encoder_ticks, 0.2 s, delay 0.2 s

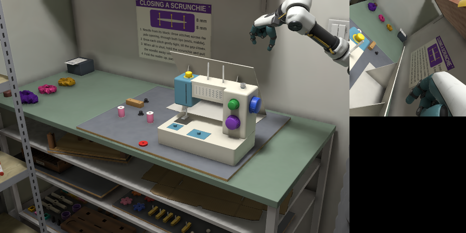R joints 19 54 122 21 -98 31, 452 -481 1186, 9 -33 -94, 91 -36 22, 31, tips 15 15 124, 15 78 125, 6 44 74, -10 40 66, -21 39 59. Torso joints 431. Base. Camera 260 964 1570, 32 -85 -42, -94 -34 -2
2267,2665,3441,2287,938,2402,31,15,15,124,15,78,125,6,44,74,-10,40,66,-21,39,59,431,0,0,2048

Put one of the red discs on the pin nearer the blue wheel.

2259,2647,3425,2289,950,2392,31,15,15,124,15,78,125,6,44,75,-10,40,66,-21,39,59,431,0,0,2048
